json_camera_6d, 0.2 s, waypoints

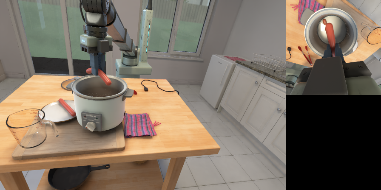R -165 -89 551, -11 87 47, -66 29 -69, 15. Camera 1343, 11 -87 -48
{"arm": {"position": [-0.165, -0.089, 0.551], "rotation": [0.745, 0.388, -0.542, -0.657, 0.292, -0.695], "gripper": 0.015}}

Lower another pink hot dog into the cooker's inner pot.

{"arm": {"position": [-0.157, -0.087, 0.551], "rotation": [0.746, 0.387, -0.543, -0.657, 0.293, -0.694], "gripper": 0.013}}
